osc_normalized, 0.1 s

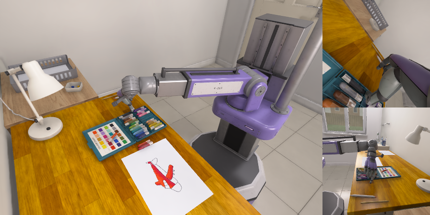R 512 -388 33, -25 -3 -97, -14 -99 6, 44, tips 15 5 121, 15 90 121, 6 36 87, -9 31 78, -18 32 69. Camera 938 259 624, -57 -54 -62, -70 71 2

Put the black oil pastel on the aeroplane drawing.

[0.005, -0.006, -0.013, 0.000, 0.000, 0.000, 0.07, 0.000, 0.000, 0.000, 0.000, 0.000, 0.000, 0.000, 0.000, 0.000, 0.000, 0.000, 0.000, 0.000, 0.000, 0.000]
